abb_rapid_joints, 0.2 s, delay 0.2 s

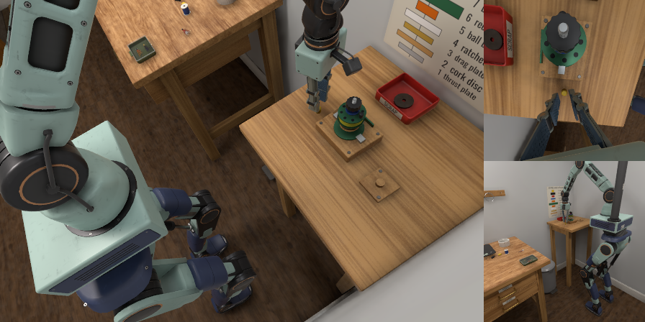R joints -12 42 -13 99 14 40 59, 539 17 870, 0 0 -100, -93 -38 0, 25. Torso joints 380. Base. Camera 246 -355 1479, 8 48 -87, 85 -49 -19
MoveAbsJ [-11.8,42.5,-13.3,99.5,14.2,40.0,58.7], vmax, fine, tool0;
g_MoveTo 24.6;
Set_torso [379.8];
Set_base [0.0,0.0,0.0];

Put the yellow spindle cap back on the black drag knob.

MoveAbsJ [-11.3,45.1,-12.6,99.3,15.0,37.5,58.3], vmax, fine, tool0;
Set_base [-0.1,-0.1,0.0];
